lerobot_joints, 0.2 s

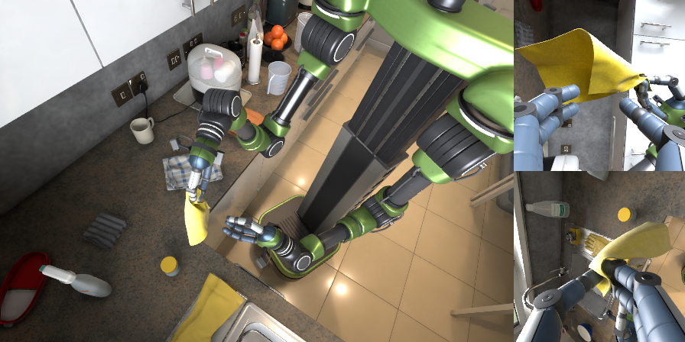R joints -10 25 127 31 -80 161, 611 -38 1318, 47 35 -81, -57 -58 -58, 0, tips 0 -4 145, 12 3 146, -12 4 147. L joints -5 -9 103 146 -57 55, 548 36 1207, 66 -74 12, -9 9 99, 46, tips 0 32 145, 12 -31 147, -12 -31 147. Torso joints 756. Base. Camera 678 267 1903, -35 -42 -84, -84 53 9
{"right_j1.pos": -9.6, "right_j2.pos": 25.0, "right_j3.pos": 127.0, "right_j4.pos": 30.8, "right_j5.pos": -80.0, "right_j6.pos": 161.2, "right_grip.pos": 0, "right_thumb_x.pos": 0.0, "right_thumb_y.pos": -3.6, "right_thumb_z.pos": 144.9, "right_index_x.pos": 11.5, "right_index_y.pos": 3.1, "right_index_z.pos": 146.4, "right_middle_x.pos": -11.5, "right_middle_y.pos": 4.2, "right_middle_z.pos": 147.2, "left_j1.pos": -4.6, "left_j2.pos": -8.6, "left_j3.pos": 103.1, "left_j4.pos": 145.7, "left_j5.pos": -57.0, "left_j6.pos": 55.1, "left_grip.pos": 37, "left_thumb_x.pos": 0.0, "left_thumb_y.pos": 32.1, "left_thumb_z.pos": 145.4, "left_index_x.pos": 11.5, "left_index_y.pos": -31.0, "left_index_z.pos": 146.7, "left_middle_x.pos": -11.5, "left_middle_y.pos": -31.3, "left_middle_z.pos": 146.9, "t1.pos": 755.7, "forward.pos": 0.0, "left.pos": 0.0, "turn_left.pos": 0.0}

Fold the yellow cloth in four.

{"right_j1.pos": -9.7, "right_j2.pos": 24.9, "right_j3.pos": 127.2, "right_j4.pos": 30.7, "right_j5.pos": -80.1, "right_j6.pos": 161.3, "right_grip.pos": 0, "right_thumb_x.pos": 0.0, "right_thumb_y.pos": 23.9, "right_thumb_z.pos": 127.0, "right_index_x.pos": 11.5, "right_index_y.pos": -19.6, "right_index_z.pos": 133.1, "right_middle_x.pos": -11.5, "right_middle_y.pos": -20.7, "right_middle_z.pos": 132.6, "left_j1.pos": -4.6, "left_j2.pos": -8.7, "left_j3.pos": 103.3, "left_j4.pos": 145.7, "left_j5.pos": -56.9, "left_j6.pos": 55.2, "left_grip.pos": 37, "left_thumb_x.pos": 0.0, "left_thumb_y.pos": 32.2, "left_thumb_z.pos": 145.4, "left_index_x.pos": 11.5, "left_index_y.pos": -31.1, "left_index_z.pos": 146.7, "left_middle_x.pos": -11.5, "left_middle_y.pos": -31.4, "left_middle_z.pos": 146.9, "t1.pos": 755.7, "forward.pos": 0.0, "left.pos": 0.0, "turn_left.pos": 0.0}
